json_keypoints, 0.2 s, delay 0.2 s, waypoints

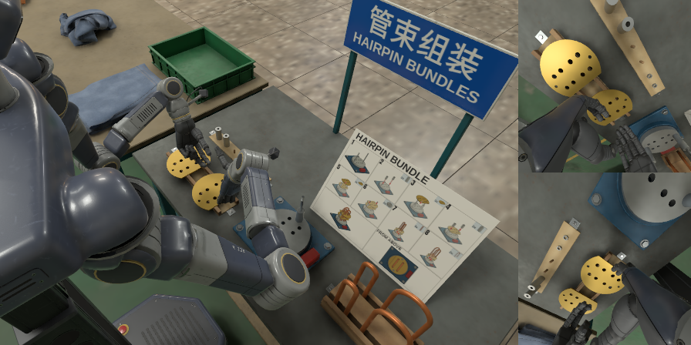R 427 87 137, -2 95 -31, -7 -31 -95, 96, tips 15 -36 106, 21 130 107, 4 130 108, -13 131 104, -30 124 85. L 427 163 136, -2 -95 -31, 6 -31 95, 50, tips 15 -14 124, 24 -79 125, 7 -79 125, -10 -40 66, -22 -39 60. Base. Camera 71 -527 942, 42 50 -76, 77 -63 1
{"right": {"points": [429.1, -26.9, 173.5, 431.0, 105.2, 191.7, 422.5, 69.5, 81.7], "thumb": [15.1, -36.3, 106.2], "index": [20.7, 129.9, 106.8], "middle": [3.8, 130.3, 108.3], "ring": [-12.7, 130.9, 104.4], "little": [-30.2, 123.7, 85.1]}, "left": {"points": [429.2, 277.1, 172.8, 428.7, 152.2, 169.2, 424.4, 173.7, 102.7], "thumb": [14.9, -14.1, 124.4], "index": [23.9, -79.0, 125.5], "middle": [6.7, -79.3, 125.3], "ring": [-10.2, -39.9, 66.1], "little": [-21.7, -39.4, 59.8]}, "base": [0.0, 0.0, 0.000]}

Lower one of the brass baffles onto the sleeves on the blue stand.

{"right": {"points": [428.2, -26.8, 173.7, 430.6, 105.2, 191.7, 422.9, 69.4, 81.7], "thumb": [15.3, -36.2, 106.2], "index": [20.6, 129.7, 106.9], "middle": [3.9, 129.6, 108.6], "ring": [-12.6, 131.3, 104.4], "little": [-30.5, 125.4, 83.8]}, "left": {"points": [429.2, 277.1, 172.8, 429.1, 149.9, 176.2, 423.9, 176.0, 95.7], "thumb": [14.9, -2.6, 124.9], "index": [23.9, -93.0, 124.0], "middle": [6.2, -87.3, 124.8], "ring": [-10.3, -40.4, 71.1], "little": [-21.5, -39.5, 60.8]}, "base": [0.5, -0.5, 0.000]}
